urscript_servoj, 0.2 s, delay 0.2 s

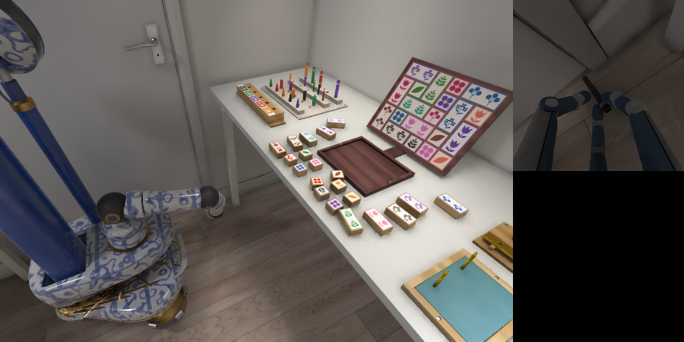R joints 8 96 31 85 67 15 -9, 445 304 72, 0 71 -70, 38 -65 -66, 16, tips 0 -22 147, 12 6 149, -12 6 149. Torso joints 38. Base. Camera 273 -794 1312, 31 69 -65, 91 -42 -2
servoj([0.1462, 1.6829, 0.5341, 1.4892, 1.1692, 0.2658, -0.1625])
rq_move(226)
set_thumb([0.000, -0.022, 0.147])
set_index([0.012, 0.006, 0.149])
set_middle([-0.012, 0.006, 0.149])
set_torso([0.038])
set_base([0.000, 0.000, 0.0000])

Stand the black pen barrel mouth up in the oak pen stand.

servoj([0.1966, 1.6103, 0.5575, 1.5847, 1.0546, 0.2218, -0.3666])
rq_move(253)
set_index([0.007, 0.005, 0.147])
set_middle([-0.007, 0.005, 0.147])
set_base([0.000, 0.000, -0.0001])
